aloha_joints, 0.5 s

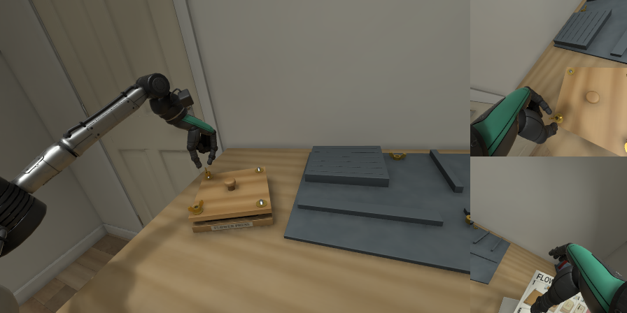R joints 134 84 -55 118 -94 91 -147, 449 -341 338, 43 0 -91, 91 0 43, 96, tips 15 -12 123, 21 106 124, 4 106 125, -13 107 122, -28 104 102. L joints 130 80 -93 86 94 -84 -2, 544 475 95, -21 3 -98, -97 14 21, 9, tips 15 -30 124, 15 -64 125, 7 -43 74, -10 -40 66, -22 -39 60. Torso joints 113. Base. Head 39 11. Camera 217 59 333, 67 62 -42, 60 -78 -20
[2.272, 1.394, -1.624, 1.496, 1.632, -1.464, -0.033, 0.09, 0.015, -0.030, 0.124, 0.015, -0.064, 0.125, 0.007, -0.043, 0.074, -0.010, -0.040, 0.066, -0.022, -0.039, 0.060, 2.338, 1.467, -0.953, 2.063, -1.635, 1.591, -2.565, 1.00, 0.015, -0.012, 0.123, 0.021, 0.106, 0.124, 0.004, 0.106, 0.125, -0.013, 0.107, 0.122, -0.028, 0.104, 0.102, 0.113, 0.000, 0.000, 0.000, 0.680, 0.193]

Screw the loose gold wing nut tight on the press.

[2.297, 1.326, -1.679, 1.621, 1.252, -1.737, 1.264, 0.09, 0.015, -0.030, 0.125, 0.015, -0.064, 0.126, 0.006, -0.043, 0.073, -0.010, -0.040, 0.065, -0.021, -0.039, 0.060, 2.357, 1.473, -0.983, 2.067, -1.634, 1.581, -2.564, 1.00, 0.015, -0.012, 0.123, 0.021, 0.106, 0.124, 0.004, 0.106, 0.125, -0.013, 0.107, 0.122, -0.028, 0.104, 0.102, 0.115, 0.000, 0.000, 0.000, 0.679, 0.193]
